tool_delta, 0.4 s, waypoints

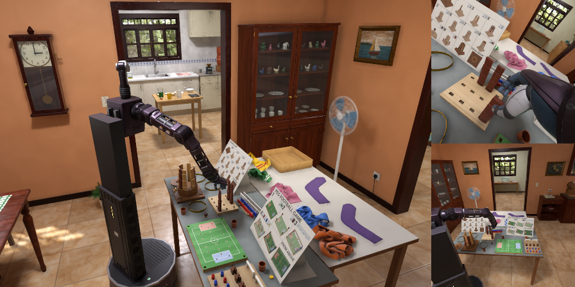R 8 939 1548, -12 97 23, 89 0 46, 27, tips 13 20 104, 20 60 105, 5 59 105, -9 34 56, -18 33 50. Base. Camera 1127, -1 38 93, 100 2 0

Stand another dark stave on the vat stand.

R495500525500500500499t500500500r500500500l500500501 B500500500
